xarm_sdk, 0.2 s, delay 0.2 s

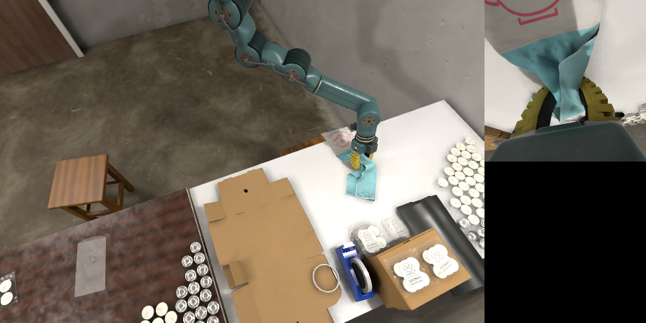R 357 -451 759, 4 -36 -93, 99 12 0, 26. Base. Camera -223 -742 1703, 14 45 -88, 94 -35 -3
arm.set_servo_cartesian([357.2, -450.6, 759.4, -179.7, 21.2, 96.7])
arm.set_gripper_position(240)
base.move(0.0, 0.0, 0.0)

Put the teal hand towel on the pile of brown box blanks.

arm.set_servo_cartesian([358.4, -449.9, 757.6, -180.1, 21.0, 96.6])
arm.set_gripper_position(98)
base.move(-0.1, 0.0, 0.0)
